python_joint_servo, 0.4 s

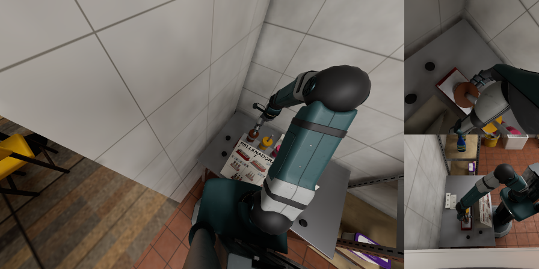R joints 6 35 108 36 14, 501 -22 240, -56 20 -80, 76 -27 -59, 92, tips 15 -6 124, 24 101 125, 5 101 125. Torso joints 755. Base. Camera 7 189 931, 49 12 -86, 24 -97 0
arm.servo_j([0.100, 0.605, 1.891, 0.635, 0.243])
arm.gripper.move(0.092)
arm.move_thumb(0.015, -0.006, 0.124)
arm.move_index(0.024, 0.101, 0.125)
arm.move_middle(0.005, 0.101, 0.125)
torso.move(0.755)
base.move(0.000, 0.000, 0.000)

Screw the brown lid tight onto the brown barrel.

arm.servo_j([0.113, 0.557, 1.993, 0.589, 1.155])
arm.gripper.move(0.077)
arm.move_index(0.024, 0.099, 0.125)
arm.move_middle(0.006, 0.095, 0.126)
